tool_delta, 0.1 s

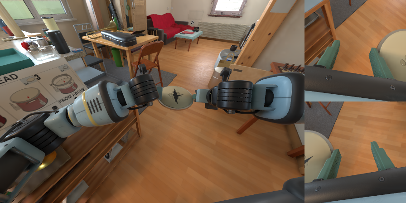R 229 312 353, 10 67 73, 99 -1 -13, 60. L -15 313 379, 4 68 74, 100 2 -6, 59. Base. Head -8 44. Camera 455, 0 69 72, 100 0 0

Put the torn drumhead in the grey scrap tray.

R500491498504500500503 L499511497496500500503 B509488514
